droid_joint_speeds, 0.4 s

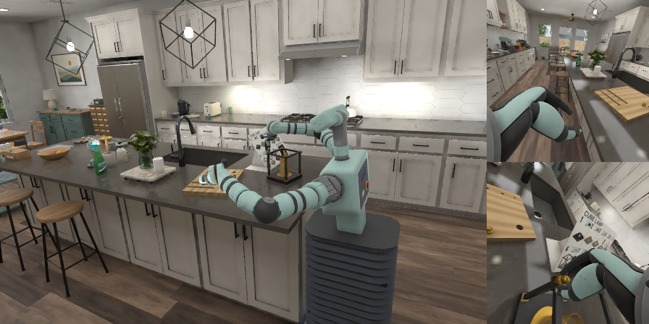R joints 93 75 -71 84 100 -108 112, 592 -410 202, 0 0 -100, 65 -76 0, 15, tips 13 25 105, 20 53 105, 6 52 105. L joints 55 88 -31 100 116 -51 69, 561 299 251, 18 -75 -64, -97 -23 0, 13, tips 13 -21 104, 13 -58 106, 6 -37 62. Torso joints 254. Base. Camera -251 1393 786, 47 -82 -31, -87 -48 -6

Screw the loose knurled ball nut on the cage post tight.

[0.09, -0.07, -0.14, -0.08, 0.09, -0.14, 0.31, 1.00, 0.007, 0.048, -0.020, -0.005, -0.016, -0.007, -0.003, -0.017, -0.011, -0.01, -0.01, -0.01, 0.00, -0.01, 0.01, 0.00, 0.84, 0.000, 0.000, 0.000, 0.000, 0.000, 0.000, 0.000, 0.000, 0.000, 0.004, 0.000, 0.000, 0.000]
